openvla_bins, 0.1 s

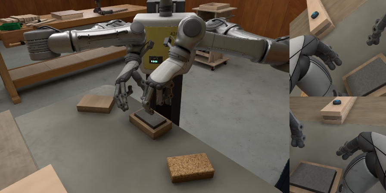R -24 14 719, 42 91 0, -76 35 -54, 101, tips 9 -8 134, 25 109 136, 7 109 135, -11 43 71. L 44 24 630, 3 86 51, 76 -35 55, 59, tips 13 -14 134, 26 -89 135, 7 -89 135, -11 -43 72. Camera 455, -3 -86 -52

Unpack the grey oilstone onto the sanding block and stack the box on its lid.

131 135 129 128 128 128 248 128 128 128 128 128 128 128 128 128 128 128 128 124 131 134 128 128 128 145 128 128 128 128 128 128 128 128 128 128 128 128
